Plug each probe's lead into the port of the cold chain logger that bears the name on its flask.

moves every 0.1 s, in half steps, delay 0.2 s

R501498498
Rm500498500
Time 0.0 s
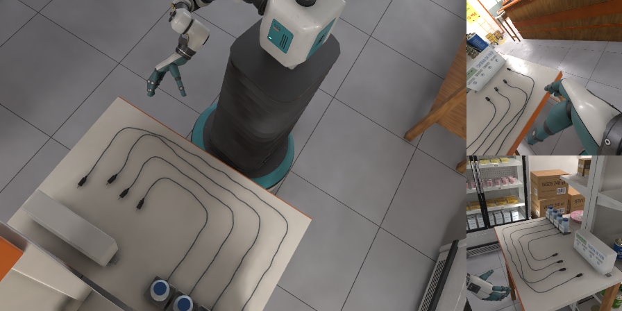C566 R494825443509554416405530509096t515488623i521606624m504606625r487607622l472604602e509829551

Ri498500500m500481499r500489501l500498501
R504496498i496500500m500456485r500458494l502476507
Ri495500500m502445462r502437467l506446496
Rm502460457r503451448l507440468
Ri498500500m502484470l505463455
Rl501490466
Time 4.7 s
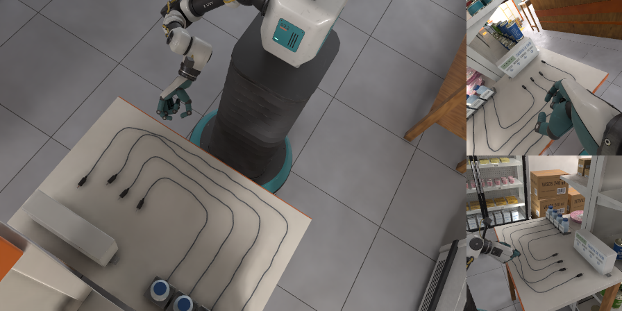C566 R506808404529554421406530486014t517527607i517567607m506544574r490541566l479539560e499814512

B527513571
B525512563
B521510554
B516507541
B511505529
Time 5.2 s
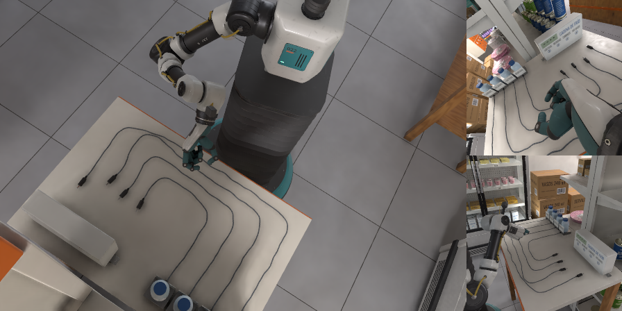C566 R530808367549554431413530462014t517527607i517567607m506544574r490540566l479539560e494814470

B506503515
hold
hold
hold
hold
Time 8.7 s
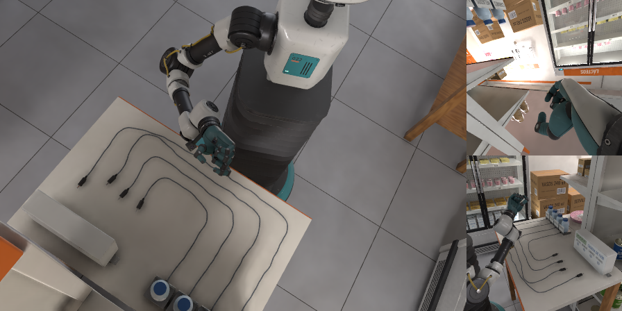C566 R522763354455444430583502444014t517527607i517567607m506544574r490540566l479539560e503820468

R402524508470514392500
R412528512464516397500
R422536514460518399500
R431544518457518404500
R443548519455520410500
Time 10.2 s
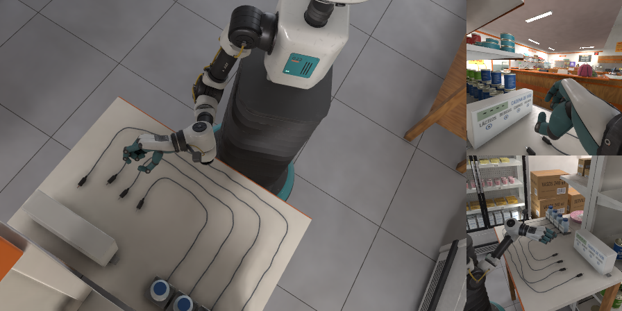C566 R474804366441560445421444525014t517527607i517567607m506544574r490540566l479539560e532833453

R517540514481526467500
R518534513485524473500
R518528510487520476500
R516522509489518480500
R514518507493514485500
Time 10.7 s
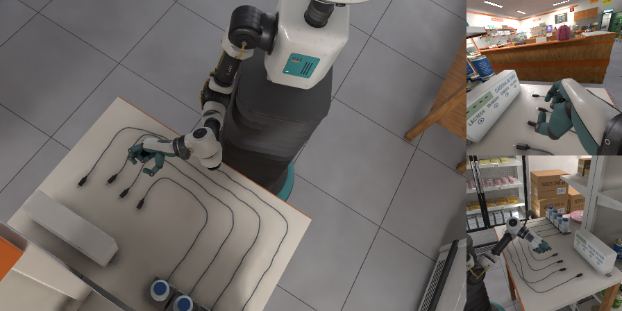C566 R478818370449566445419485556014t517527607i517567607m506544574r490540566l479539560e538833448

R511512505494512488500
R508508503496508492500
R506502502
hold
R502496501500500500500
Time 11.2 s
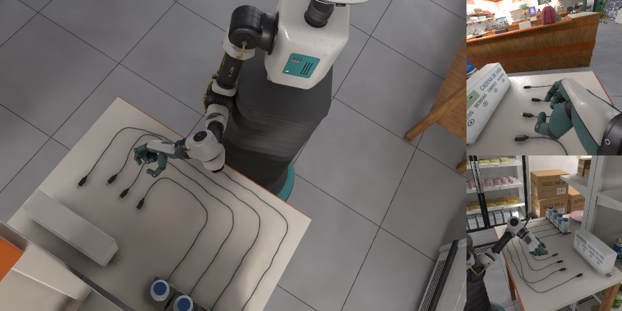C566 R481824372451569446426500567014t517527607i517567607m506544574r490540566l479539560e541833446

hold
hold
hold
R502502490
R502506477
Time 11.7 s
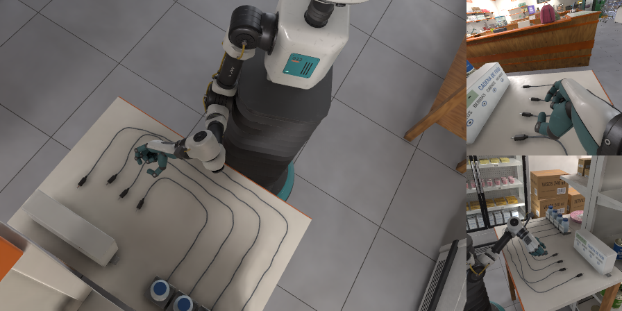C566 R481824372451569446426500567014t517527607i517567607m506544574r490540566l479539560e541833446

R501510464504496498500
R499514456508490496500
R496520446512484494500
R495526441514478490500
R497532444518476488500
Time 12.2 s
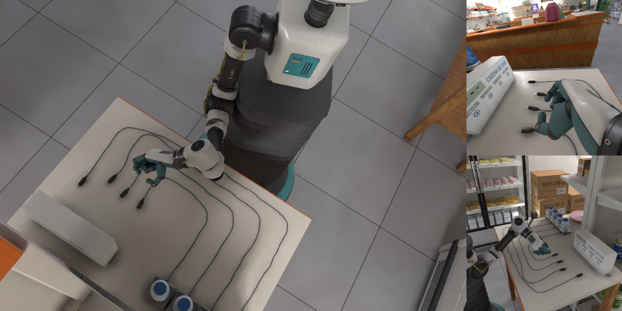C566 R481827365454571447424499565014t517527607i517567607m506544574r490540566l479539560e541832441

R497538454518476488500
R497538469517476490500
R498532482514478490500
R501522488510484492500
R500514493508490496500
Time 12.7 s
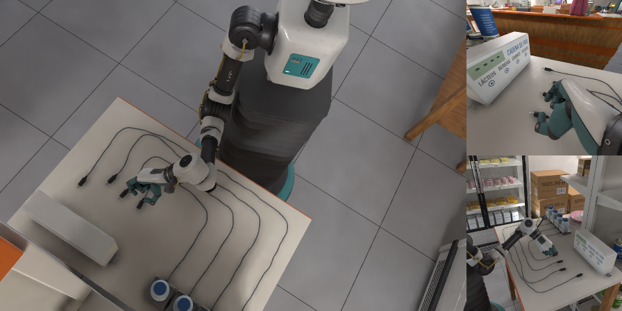C566 R480838352474584452411499545014t517527607i517567607m506544574r490540566l479539560e538830434

R502506497
hold
hold
hold
hold
hold
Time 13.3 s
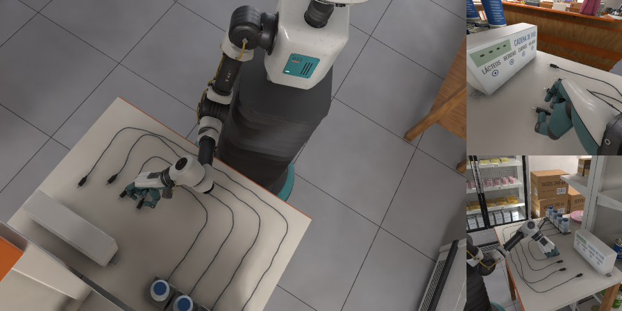C566 R480841350480586454408500540014t517527607i517567607m506544574r490540566l479539560e536829434

R501496503
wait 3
R502498501
R502502501
R502506501
R503506502
R503506502
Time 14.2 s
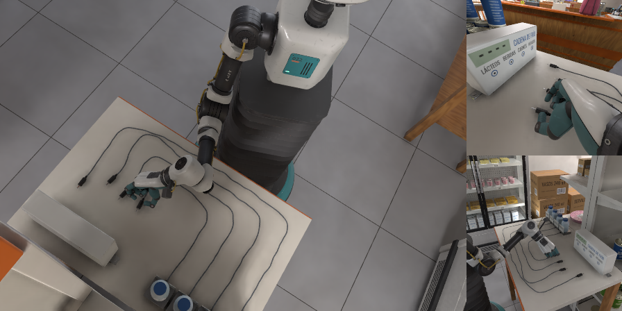C566 R480842350480586454408500540014t517527607i517567607m506544574r490540566l479539560e536830434

R502506501
R502506501
R502506501
R503506502
R503506502
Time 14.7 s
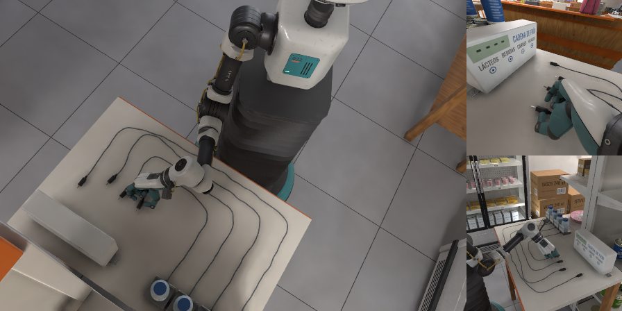C566 R480844351480586454408500540014t517527607i517567607m506544574r490540566l479539560e536830435

R502506501
R503504499
R502504501
R502504501
R502504501
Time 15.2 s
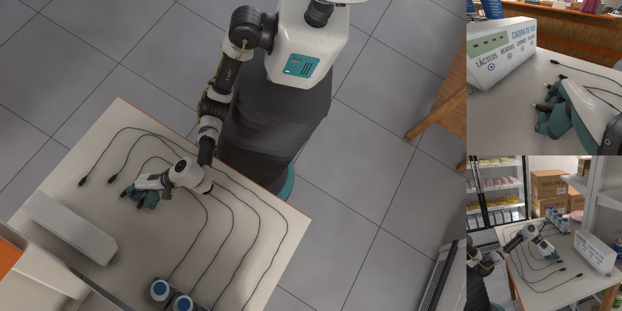C566 R480847351480586454408500540014t517527607i517567607m506544574r490540566l479539560e536830435

R503502499
R503502499
R502504501
R502506501
R502496501
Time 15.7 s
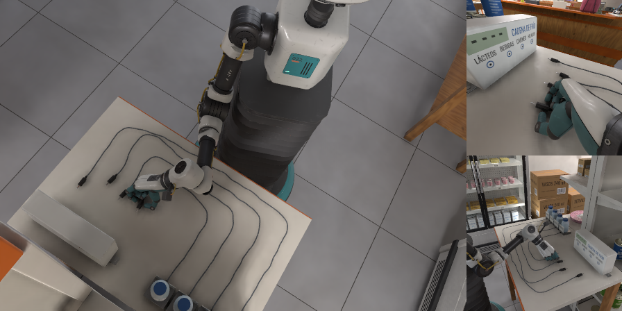C566 R480848351480586454408500540014t517527606i517567607m506544574r490540566l479539560e537830436

hold
Rt499500500
hold
hold
hold
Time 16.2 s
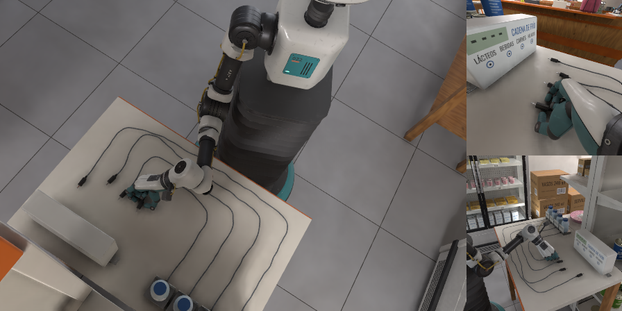C566 R480848351480586454408500540014t518527606i517567607m506544574r490540566l479539560e537830436

hold
Rt500505500i500496500
hold
R502498501i500495500
Ri501495500
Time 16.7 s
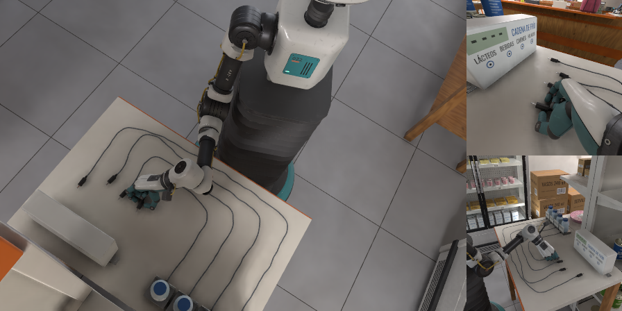C566 R480848351480586454408500540012t517528606i517567607m506544574r490540566l479539560e537830436

Rt500501500i501495500
Rt500502500i501495500
Rt500503500i500495500
Rt500499500i499500500
Rt500502499i500497499m500500499r500500499l500500499
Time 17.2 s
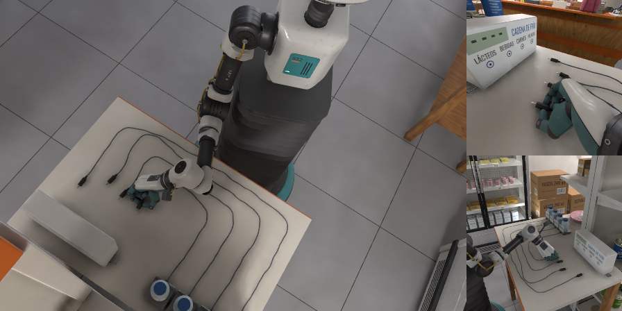C566 R480848351480586454408500540004t518532606i519559608m506544574r490540566l479539560e537830436

Rt500505497i501495497m500500497r500500497l500500497
Rt500507497i501493497
Rt500505498i501495497m500500497r500500497l501500497
Rt500502500i500497499m500500497r500500497l501500497
Rm500500497r500500497
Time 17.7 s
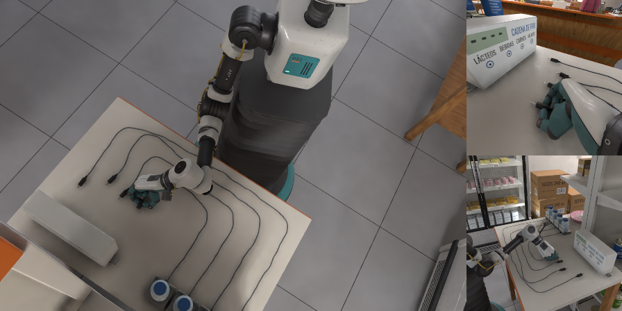C566 R479848351480586454408500540002t518534606i518558608m506544572r490540563l479539557e536830436

Rm500500497r500501498l500501498
Rt500503498i501496498m500500497
R502490501t500505497i501494497r499501499l500501499
R502480501t500506497i501493496m500500497r499501498l500501498
R498464499500502500500t501507497i502492496
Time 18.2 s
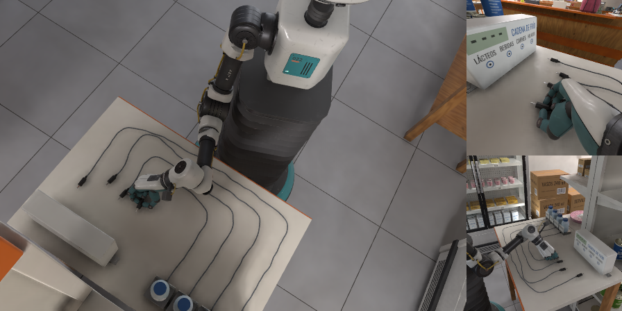C566 R480848351480586454408500540002t518534606i518558608m506544567r491540560l479540554e537830436

R491452499500504500500m500501498r500501498l500501498
R467448494500506500500m500501498r500501498
R445452489500508500500
R421462484500510500500
R409470481500510500500r500501499l500500499
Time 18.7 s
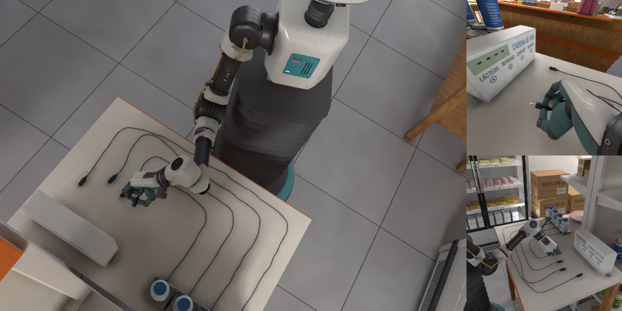C566 R475839350478586455410500543002t518534606i520557608m506545563r490542557l478542552e533828432

R412480473500508500500i500492496
R428490467500506500500t501509496i501490495
R449502465500506500500t501511495i501489494
R468508466499506502500t501512494i502488493
R485508473t502514493i503487492
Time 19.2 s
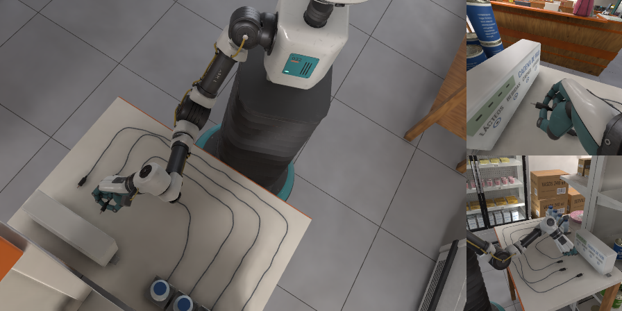C566 R453834342476587457413500550002t518534606i519557608m506545563r490543556l478542551e518819422

R493504483t502513494i503488493
R497500493t501508496i501492495r500501499
Rt501506497i501493496
hold
Rt501507497
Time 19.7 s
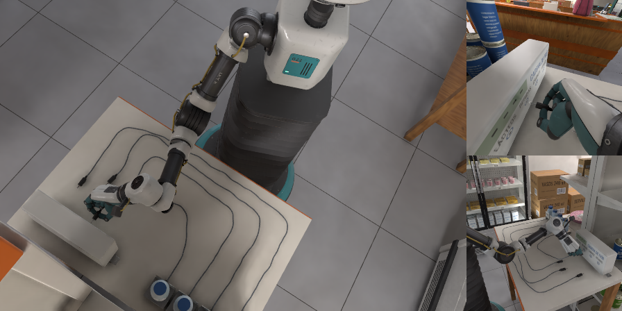C566 R449837337474587457414500551002t518534606i518557608m506545563r490543556l478542551e518814416

R503496499
R501496496
R499494494
R499494494
R499496494
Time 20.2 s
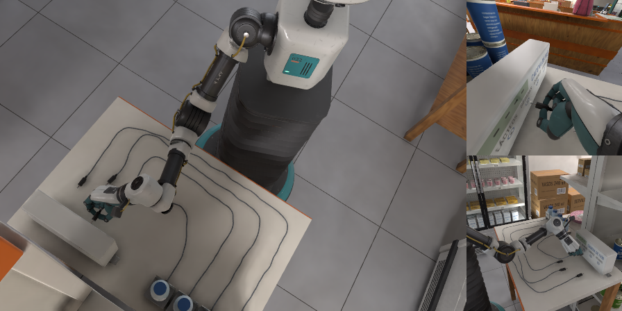C566 R449837336474587457414500551002t518534606i518557608m506545563r490543555l478542550e518814415

R498496496
R498496496
R499494497
R499496497
R501496498
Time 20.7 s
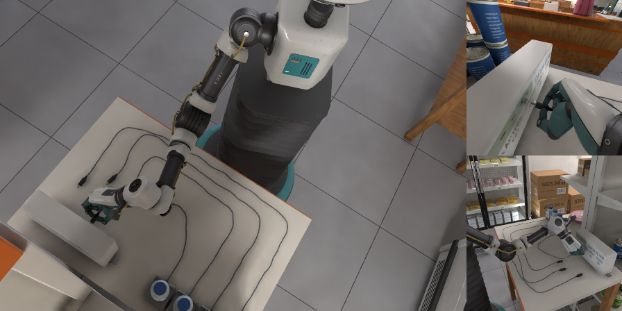C566 R447836335474586457414500551002t518534606i518557608m506545563r490543555l478542550e518812413

hold
Rt502508496i502491495
Rt501510495i502490494r499500500
Rt502514493i503487492r500500501l500500501
R501494496t503521487i505480486m500500501
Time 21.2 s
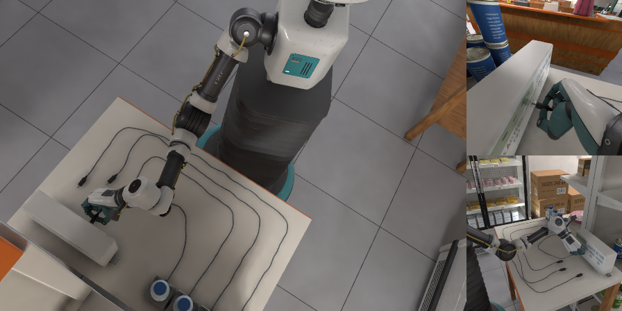C566 R447836334474586457414500551002t518534606i518557608m506545563r490543555l478542550e518812412

R500494490t504527481i506475480
R500492486
R501492484t505527481i507474479m500500499
R500492486
R498492482
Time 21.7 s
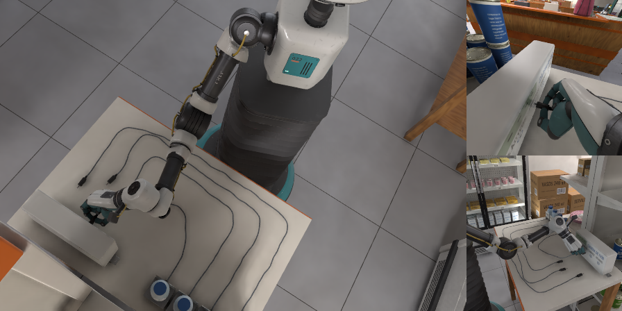C566 R447836333474587457414500552001t517536605i518558608m506545564r490543556l478542551e518810411

R498490479
R497490476
R499490477
R495490475
R495490475
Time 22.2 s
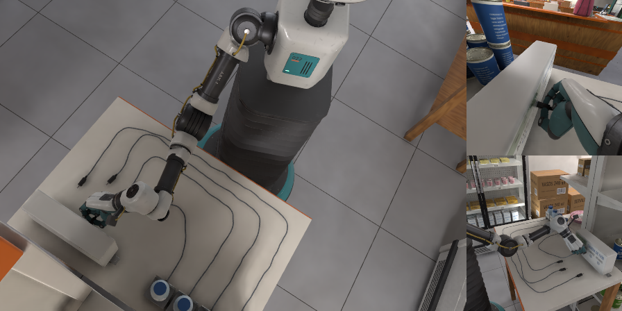C566 R446836331474587458415500552000t516537605i518559608m506545563r490543556l478542551e518808408

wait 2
R495492479
R493492483
R495494487
R498494492
R499494497
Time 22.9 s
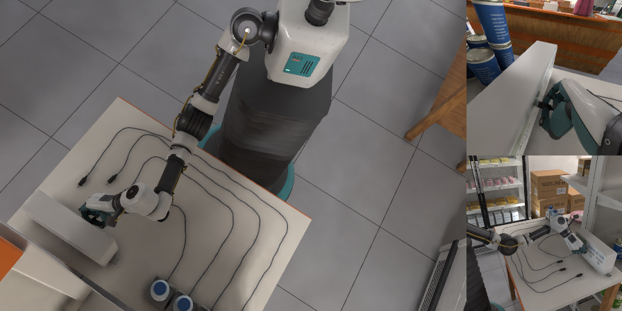C566 R446836331474587458415500552000t514537605i518559609m506545563r490543556l478542551e518807407

R503494502
R505494503
hold
R503494502
hold
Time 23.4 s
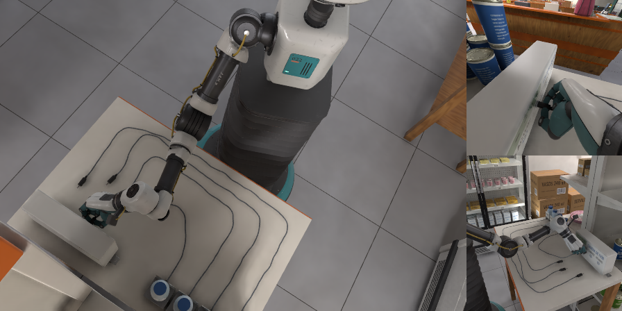C566 R446836331474586457414500551000t516537605i518559609m506545563r490543556l478542551e518809409

Rt505524483i507474480r499500499l501500499
Rt504520487i506477484m500501499r499501498l500501499
Rt503516490i504480487m500501498l500501498
R505494503t502512493i503484491
Rt502513492i503484490
R505494503t502516490i503481488m500500501l501500501
Rt503519488i504479485r500499501
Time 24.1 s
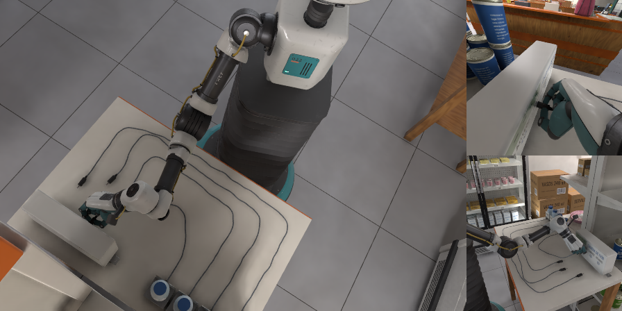C566 R446836331474587457414500551001t517536605i519559609m506546561r489544555l478543549e518809409

Rt503521486i504476483l501499501
Rt504524483i505475480m500499501
R503494502t505526481i507473478
hold
hold
hold
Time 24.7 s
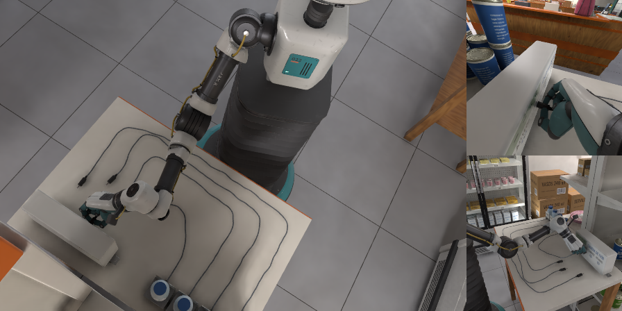C566 R446836331474587457414500551000t516536605i518558609m506545562r490543556l478542550e518809410

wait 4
Rt504525482i506474479
R503496502t502513493i503485492
Rt500499500i500499500
Rt500498500i499502500
Rt500496500i499504499
Rt500492500i499508499m500499503r500498502l500499502
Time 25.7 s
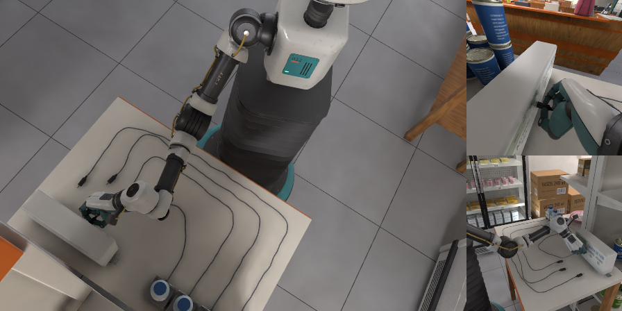C566 R446836331474587457414500551000t516536606i518559609m506545562r490543556l478542550e518809409

Rt501493500i499507498m500499506r500499504l500499503
Rt501496500i500504499m500500506r501497505l501498506
Ri500500499m500500506r500499506l500500504
Rm500500506r500500504l500500502
Ri500499500r500501503l500500502
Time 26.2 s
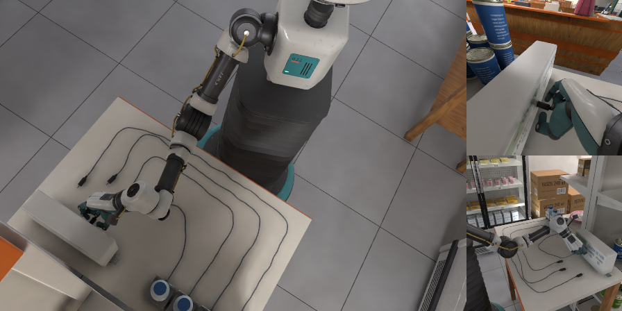C566 R447836331474587457414500551014t517527606i517568608m506544568r490541560l478540554e518809409

Rr500500502
Ri500499500m500500501r500500502
Ri500501500l501500501
R502490504r500500501l501500501
R505480506t500500501i500501500
R511468512500502500500l500499501
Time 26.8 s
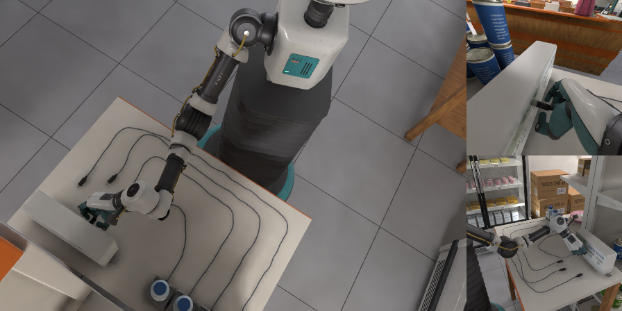C566 R446836331474587457414500551013t517527606i517567608m506544574r490541565l478540558e518809409

R515456520i500499500
R525460537500504500500
R541478557500506500500
R552494572500506500500
R559504580500506500500
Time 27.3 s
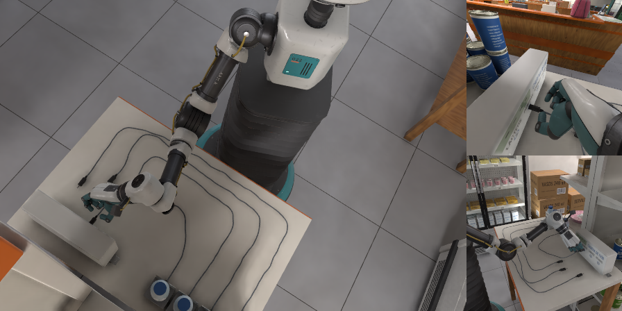C566 R450828337473586457415500553013t517527607i517567608m506544574r490541566l478539559e518812412

R559516577501506498500
R555528572501508498500
R543540554
R524550531502506501500
R511546512
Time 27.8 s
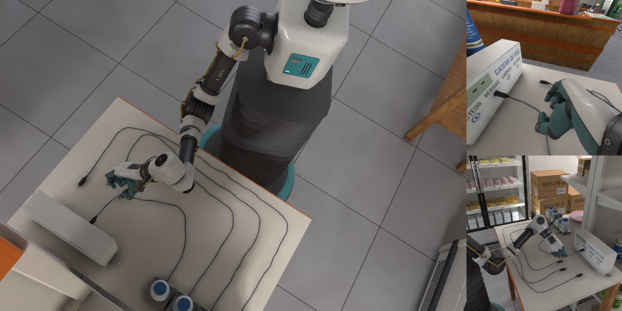C566 R464833356471587459419501558013t517527607i517567608m506544574r490541566l478539559e522824429

R505534503500502500500
R502518501
R502506501
hold
hold
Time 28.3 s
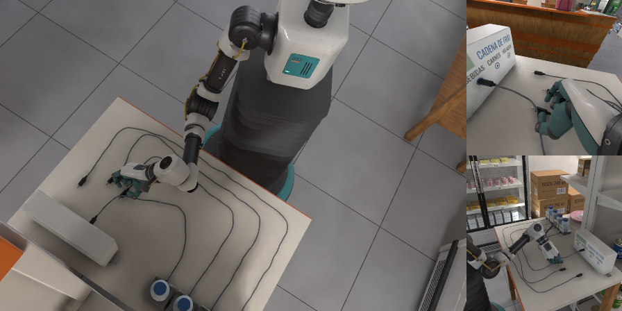C566 R466842359470587460420500560013t517527607i517567608m506544574r490541566l478539559e526827435

R503506502
R503516502
R502522501
R502520501
R502514501
R503508502
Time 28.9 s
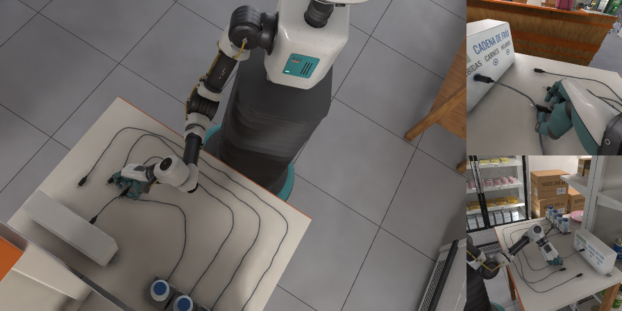C566 R466846359470587460420500560013t517527607i517567608m506544574r490541566l478539559e526828436

R503502499
hold
hold
Rt500504500i500495500
hold
Rt500504500i501495500
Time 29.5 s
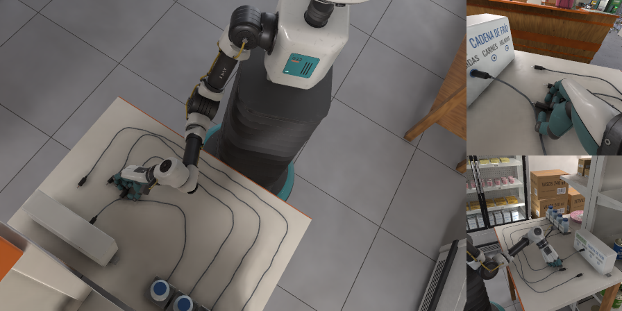C566 R466848359470587460420500560013t517528607i517567608m506544574r490541566l478539559e527828436

Ri501495500
Rt500503499i501495500
Ri501495500
Rt500503500i499500500
Rt500501499i500498499
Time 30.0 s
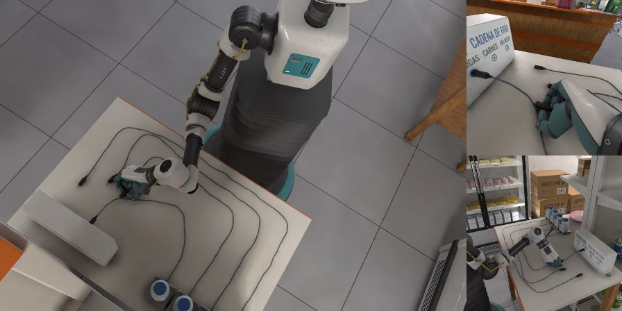C566 R466848359470587460420500560005t518531607i519559608m506544574r490541566l478539559e527828436

Rt500504498i501495498m500500498r500500498l501501499
Rt500506497i501493497m500500497r500500497l501500497
Ri501493497m500500497l501500497
Rm500500497r500500497l501500497
Rt500506498i501493497m500500497r500500497
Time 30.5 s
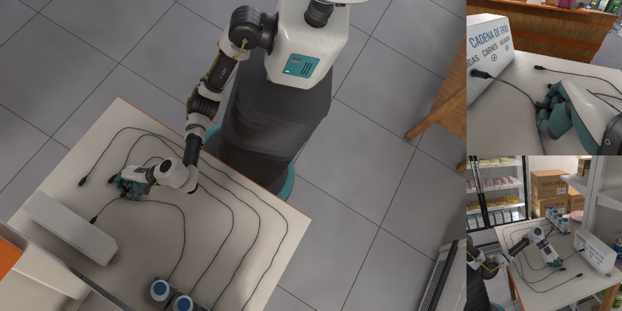C566 R466848359470587460420500560003t518533606i519557608m506544572r490541564l479539558e527828436

Rm500500497r500500497l500500498
Rm500500497r500500497l500500498
R503496502t501508496i502491495m500500497l500500498
R503494507t502513493i503487492m500500497r500501498l500501498
R503488514t502516492i503485491m500500497
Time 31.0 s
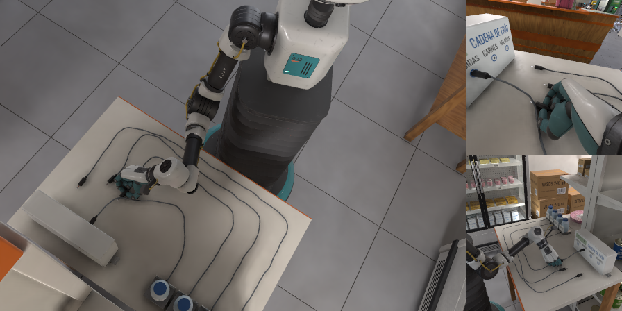C566 R466848359470587460420500560002t517533606i518557608m507544567r490540560l479539554e527828436

R505482521i503484491m500501498r500501498l500501499
R506474523t502515492m500501498l500501499
R504458515i503484490r499501498
R503444499
R505440475500498500500
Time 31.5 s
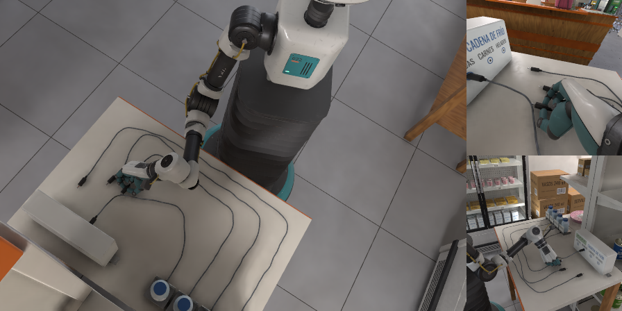C566 R467845363470587460420500560002t517534606i519556609m507545563r490541557l479541552e526829439

R509444452500496500500
R510458429500496500500
R509472416500494500500
R503488415500494500500
R495500423500494500500
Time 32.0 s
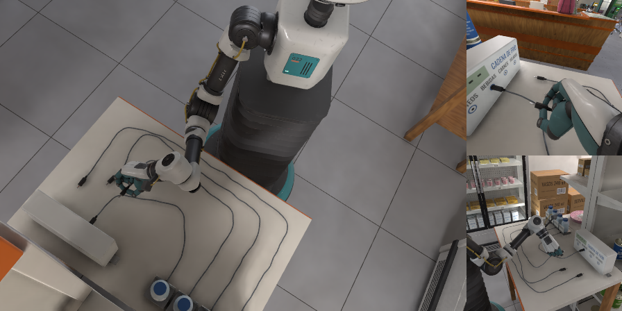C566 R468833354471587459419500558002t517534606i519556609m507545563r490542556l478541551e526825428

R484508438499494502500
R478512451499494502500
R480514462499494502500
R483512471
R488508479498498499500
